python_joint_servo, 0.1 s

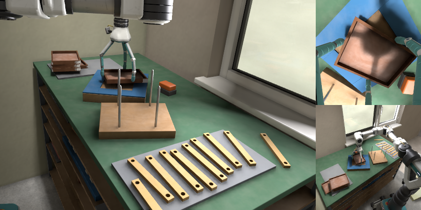R joints 78 94 -81 101 -90 83 -94, 389 -514 885, 0 1 -100, 20 -98 -1, 142, tips 0 -72 201, 68 39 200, -71 41 199. Torso joints 325. Base. Camera -731 -482 1290, 88 -17 -44, -15 -99 8
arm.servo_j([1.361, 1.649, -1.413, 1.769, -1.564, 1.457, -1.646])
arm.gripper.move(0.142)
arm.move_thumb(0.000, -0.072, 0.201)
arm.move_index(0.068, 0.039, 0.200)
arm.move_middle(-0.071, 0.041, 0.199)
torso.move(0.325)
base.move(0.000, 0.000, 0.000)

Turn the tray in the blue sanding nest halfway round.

arm.servo_j([1.353, 1.652, -1.403, 1.778, -1.571, 1.464, -1.853])
arm.gripper.move(0.127)
arm.move_thumb(0.001, -0.070, 0.201)
arm.move_index(0.045, 0.036, 0.202)
arm.move_middle(-0.046, 0.035, 0.202)
